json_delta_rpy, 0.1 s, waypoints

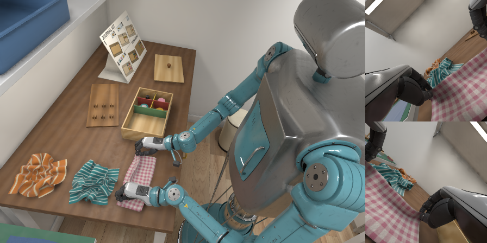R 497 -99 36, 50 -2 -87, 87 -5 50, 0, tips 15 42 122, 22 54 125, 4 53 124. L 512 109 38, 50 -3 -86, -86 4 -50, 0, tips 16 -44 122, 21 -57 125, 4 -52 124. Base. Camera 377 501 853, -4 -72 -70, -99 -8 14

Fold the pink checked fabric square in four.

{"right": {"position": {"x": -0.7, "y": 0.7, "z": -6.0}, "rotation": {"roll": 0.1, "pitch": 0.4, "yaw": 0.0}, "thumb": {"thumb_x": 3.3, "thumb_y": 18.3, "thumb_z": -8.5}, "index": {"index_x": -2.1, "index_y": -14.7, "index_z": -6.6}, "middle": {"middle_x": 0.8, "middle_y": -4.9, "middle_z": -2.2}}, "left": {"position": {"x": 0.0, "y": 0.0, "z": -7.7}, "thumb": {"thumb_x": 1.6, "thumb_y": -18.1, "thumb_z": -8.3}, "index": {"index_x": -1.1, "index_y": 16.9, "index_z": -7.2}, "middle": {"middle_x": 0.5, "middle_y": 4.3, "middle_z": -2.2}}}
